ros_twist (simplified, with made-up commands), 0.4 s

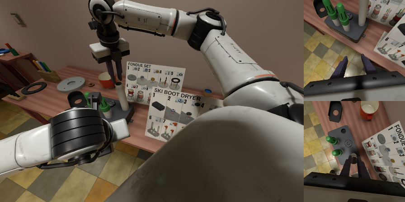R 558 -212 275, 21 0 -98, -1 -100 0, 22. L 359 -63 172, 39 -15 -91, -35 -94 0, 54. Base. Head -42 45. Camera 130 -54 547, 52 -47 -71, -67 -74 0

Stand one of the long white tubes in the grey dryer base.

right_twist: {linear: {x: 0.001, y: 0.000, z: -0.063}, angular: {x: 0.00, y: 0.00, z: 0.00}}
right_gripper: {position: 0.022}
left_twist: {linear: {x: 0.000, y: 0.000, z: 0.000}, angular: {x: 0.00, y: 0.00, z: 0.00}}
left_gripper: {position: 0.054}
cmd_vel: {linear: {x: 0.000, y: 0.000}, angular: {z: 0.000}}
head: {pan: 0.00, tilt: 0.00}
